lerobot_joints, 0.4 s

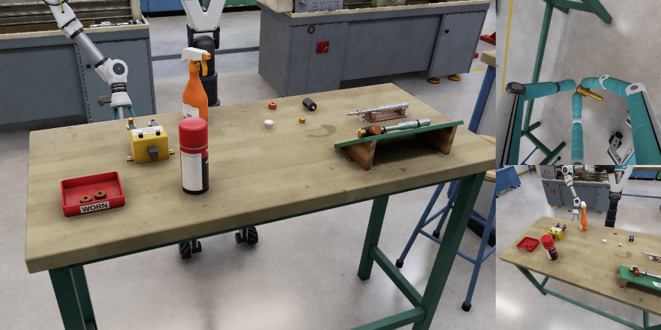R joints 5 87 -74 119 -21 -34 -63, 355 -412 804, 53 0 -85, -84 19 -52, 12, tips 0 -11 198, 11 5 199, -13 5 199. Torso joints 480. Base. Camera 1988 -496 1714, -79 29 -54, 32 95 3
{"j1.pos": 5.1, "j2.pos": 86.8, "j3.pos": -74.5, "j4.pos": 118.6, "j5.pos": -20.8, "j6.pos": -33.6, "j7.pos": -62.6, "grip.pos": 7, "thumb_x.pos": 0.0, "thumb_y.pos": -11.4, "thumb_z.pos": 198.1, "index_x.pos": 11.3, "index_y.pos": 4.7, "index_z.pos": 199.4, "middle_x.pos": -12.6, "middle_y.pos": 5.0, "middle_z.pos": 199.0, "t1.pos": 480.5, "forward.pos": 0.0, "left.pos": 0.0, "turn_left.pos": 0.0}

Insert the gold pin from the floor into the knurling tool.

{"j1.pos": 5.3, "j2.pos": 97.1, "j3.pos": -73.6, "j4.pos": 125.1, "j5.pos": -38.9, "j6.pos": -35.6, "j7.pos": -46.4, "grip.pos": 0, "thumb_x.pos": 0.0, "thumb_y.pos": -12.1, "thumb_z.pos": 198.2, "index_x.pos": 6.2, "index_y.pos": 3.8, "index_z.pos": 197.8, "middle_x.pos": -7.7, "middle_y.pos": 4.1, "middle_z.pos": 197.6, "t1.pos": 480.5, "forward.pos": 0.1, "left.pos": 0.1, "turn_left.pos": 0.0}
